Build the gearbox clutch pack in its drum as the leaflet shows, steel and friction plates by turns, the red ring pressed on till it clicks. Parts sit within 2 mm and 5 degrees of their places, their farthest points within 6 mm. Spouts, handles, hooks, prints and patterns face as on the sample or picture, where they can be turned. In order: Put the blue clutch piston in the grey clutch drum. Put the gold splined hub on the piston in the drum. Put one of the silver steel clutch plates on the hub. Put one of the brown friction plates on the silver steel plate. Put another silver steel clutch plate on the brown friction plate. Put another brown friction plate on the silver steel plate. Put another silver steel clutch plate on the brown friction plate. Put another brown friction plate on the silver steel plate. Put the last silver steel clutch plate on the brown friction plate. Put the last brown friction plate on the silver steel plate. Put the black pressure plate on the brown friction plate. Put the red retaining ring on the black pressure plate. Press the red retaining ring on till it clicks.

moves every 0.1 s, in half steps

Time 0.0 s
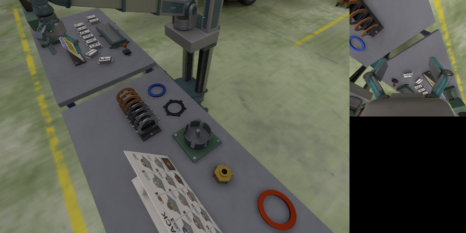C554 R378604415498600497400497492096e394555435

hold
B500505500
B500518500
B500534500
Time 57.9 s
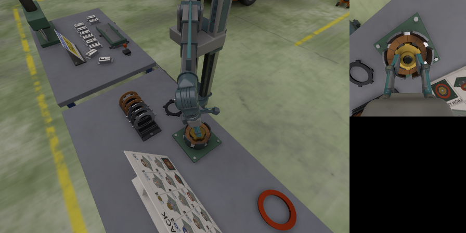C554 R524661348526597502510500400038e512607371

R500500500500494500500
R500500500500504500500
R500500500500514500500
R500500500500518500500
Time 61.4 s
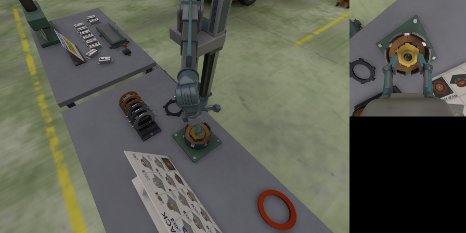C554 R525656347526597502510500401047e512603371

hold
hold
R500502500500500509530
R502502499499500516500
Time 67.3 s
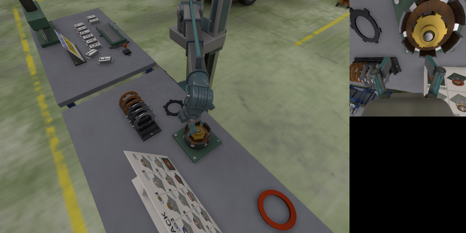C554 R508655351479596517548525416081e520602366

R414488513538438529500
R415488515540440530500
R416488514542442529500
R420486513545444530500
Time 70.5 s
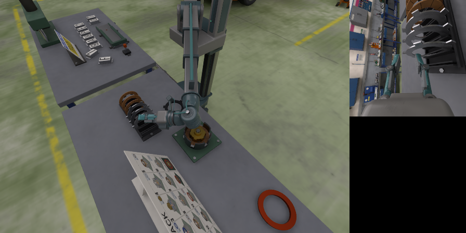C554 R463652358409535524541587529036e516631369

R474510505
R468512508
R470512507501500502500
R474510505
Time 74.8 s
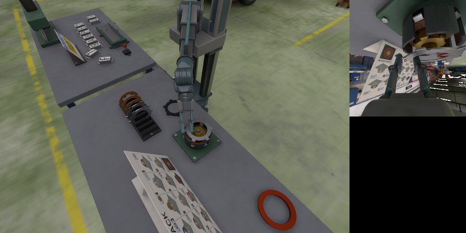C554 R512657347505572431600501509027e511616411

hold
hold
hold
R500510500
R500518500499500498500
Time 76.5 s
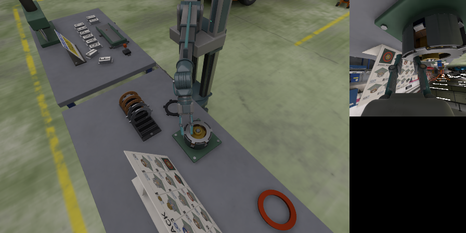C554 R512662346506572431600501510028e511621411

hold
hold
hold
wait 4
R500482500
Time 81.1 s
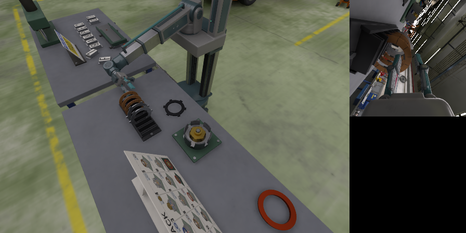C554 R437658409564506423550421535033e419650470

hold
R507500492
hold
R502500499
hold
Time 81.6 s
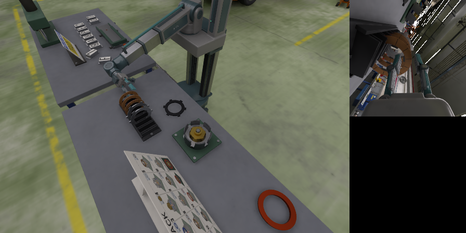C554 R438658408564506423550421535033e420650468

hold
R500500500500500500467
hold
hold
hold
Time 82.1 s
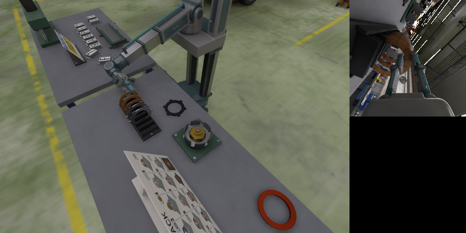C554 R438658408564506423550421535022e420650468

hold
hold
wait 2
R500482500
R500462500
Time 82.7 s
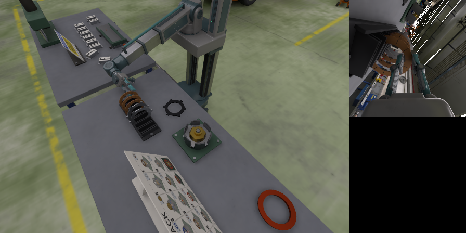C554 R438657408564506423550421535021e420649468

R502430499
R505406497502498504500
R522388490507492515500
R541380483514486526500
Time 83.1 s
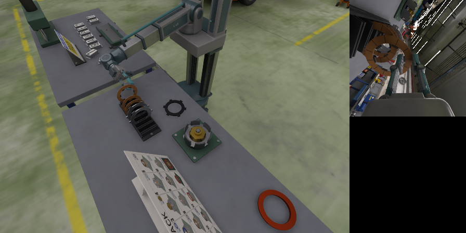C554 R440643407565510425552422534021e420638467

R561376474520480539500
R573372468524476548500
R579370466527474554500
R584372463528472555500
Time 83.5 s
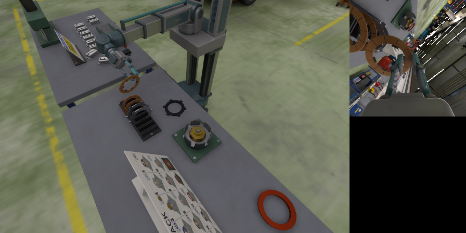C554 R451624402568536436566432532021e427610458

R593384457529472557500
R605402450532470560500
R617434439532470560500
R629464432532470560500
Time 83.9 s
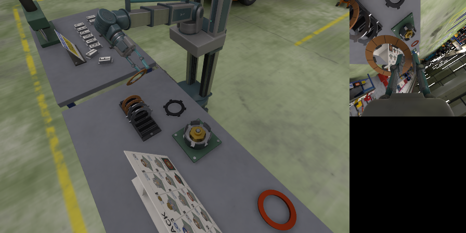C554 R467610394560566456580450534021e443581442

R632496428529472557500
R633522425527472554500
R629544425524476548500
R627562426523478545500
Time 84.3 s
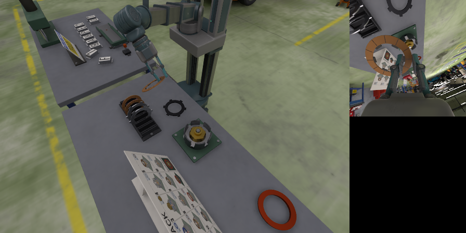C554 R487613383543586474586468540021e467571422

R621576429521480541500
R618582430520480539500
R615586429519482537500
R613590430519482535500
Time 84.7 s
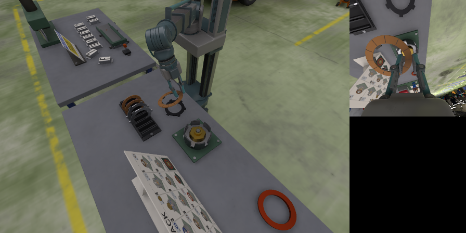C554 R505626372526596488587482546021e492576404

R613590430519482535500
R614592432516482535500
R614590432516482535500
R610590434515484533500
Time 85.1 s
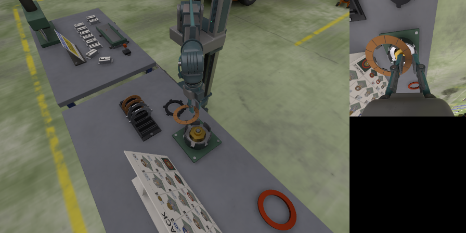C554 R522640361509600499585493553021e515586388

R596588440515486528500
R578586453513488523500
R550574470
R528558485503496507500
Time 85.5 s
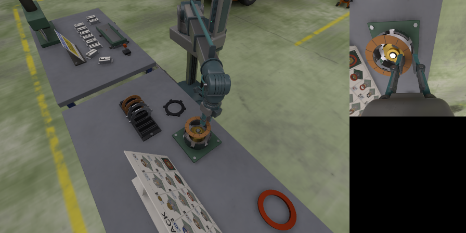C554 R534653354497600506582499558021e534598376

R510536493
hold
hold
hold
hold
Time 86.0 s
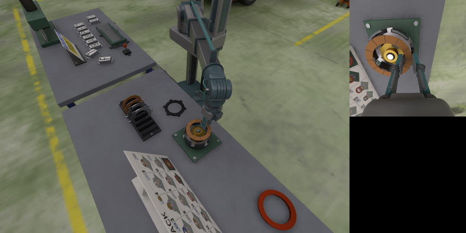C554 R535656354496600506582500558021e536602375

R499508503502498504500
R499514503503498505500
R499520503503496505500
R498522501
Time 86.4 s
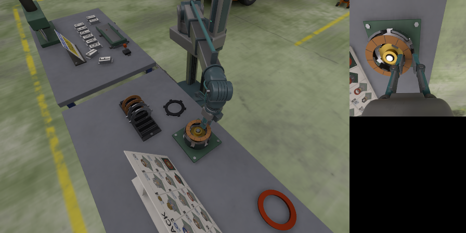C554 R535658354494600507581501559021e536603375

R500516500
R500510500
hold
hold
hold
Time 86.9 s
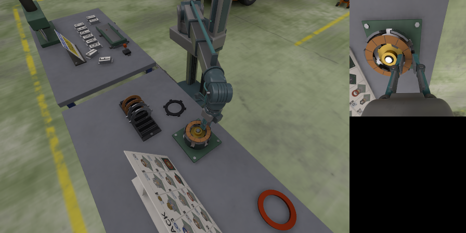C554 R535660354494600507580501559021e537605375

R500500500500500500510
R500500500500500500506
hold
hold
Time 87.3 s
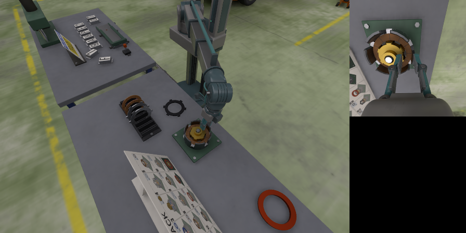C554 R535660354494600507580501559028e537605375

hold
R503496503
R507494506
hold
hold
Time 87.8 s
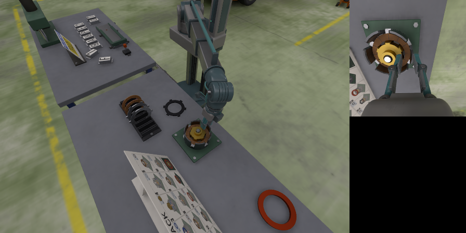C554 R535659355494600507580501559028e537605375

hold
hold
R500482500501500502509
R495466503499502503500
R475456503499504512500
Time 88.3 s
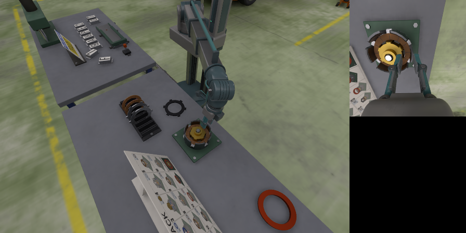C554 R535656355493599507581502559030e538603375

R446458507500508524500
R408470511500514542500
R377480515497520556500
R354486517496522568500
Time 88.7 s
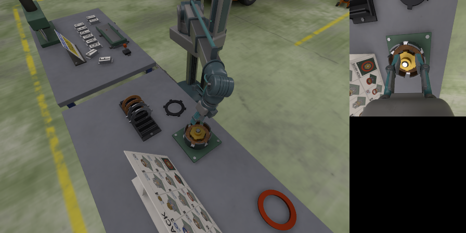C554 R521652356473596508583519553037e536600376

R339488519495524575500
R335488519497524579500
R333488520495526579500
R334488522495526579500
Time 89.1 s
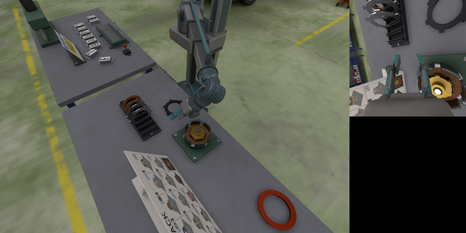C554 R496650359439578512574552542037e532606378

R334488522495524579500
R340488521496524577500
R351490520498522572500
R368500519497518561500
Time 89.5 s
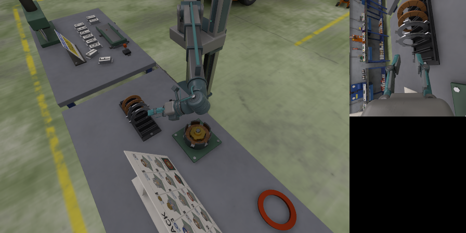C554 R472648363415550520553578532037e522619377

R389512516499514547500
R416522514498508529500
R443524511
R468520506499502507500
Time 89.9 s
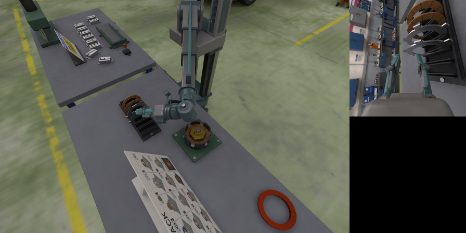C554 R459651365410535524541586529037e513629376

hold
hold
hold
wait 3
R493502503
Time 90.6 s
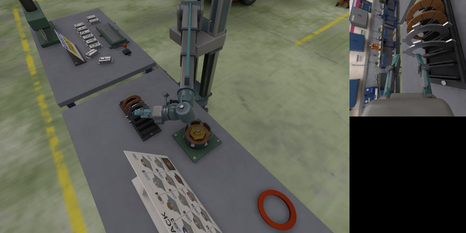C554 R458652365409535524541587529037e511631376

R485506505
R475508507
R469512510
R469510510
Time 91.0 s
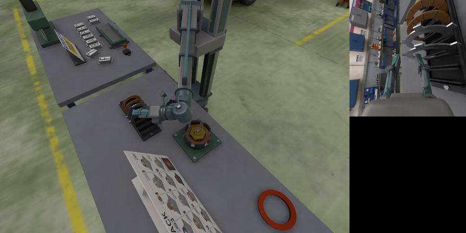C554 R454653366409535524541587529037e509632377

R473510508
hold
hold
hold
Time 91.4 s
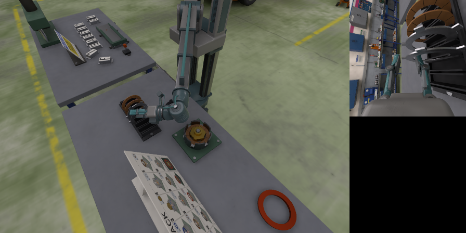C554 R452654367409535524541587529037e506633378

hold
R500500500502500499463
hold
hold
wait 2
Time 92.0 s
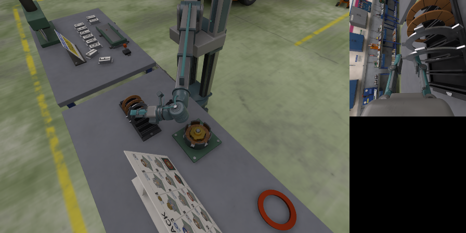C554 R452654367409535524541586529027e506633378

hold
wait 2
R500486500
R500466500
R500438500
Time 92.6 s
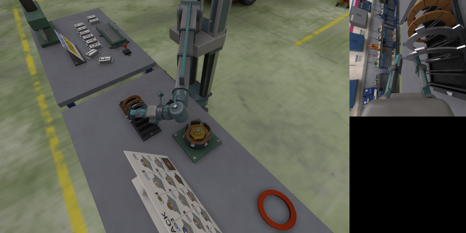C554 R452653367409535524541586529027e506632378

R504418500497498499500
R519424493491496491500
R536444488482492480500
R559468479472488467500
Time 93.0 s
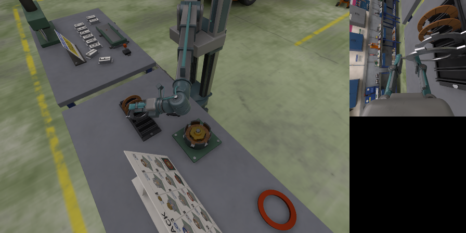C554 R454642366411539521544586527027e507620379

R576486474464484455500
R589496472458482447500
R596502469454482442500
R599504467451482441500
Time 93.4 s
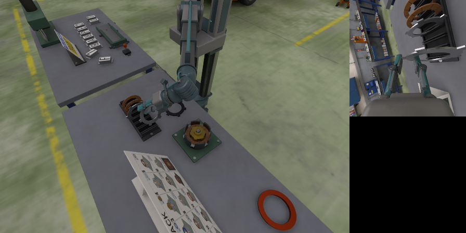C554 R466641362422563503563576515027e512607385

R599508466451480441500
R601512467451480441500
R601516467453480440500
R601520467453480440500
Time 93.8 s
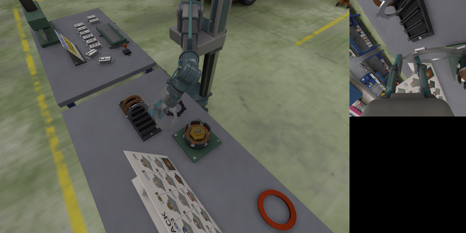C554 R481642357446581478582556505027e514599394

R601524467453480440500
R599528467451480441500
R599530467451480441500
R598532468452480443500
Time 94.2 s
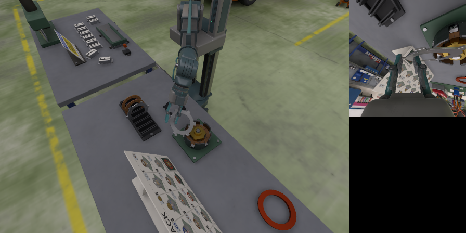C554 R496646352475585453595530503027e512601403

R592532471455482446500
R577538476463484453500
R560544481470488463500
R536546488480492476500
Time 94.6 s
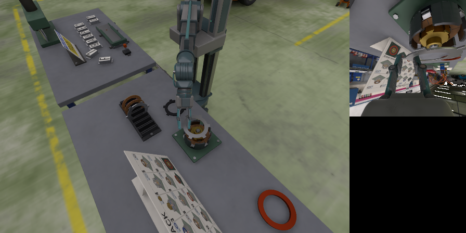C554 R509652347501576434600505508027e511611410

R519542493
R508530498
hold
R500508500
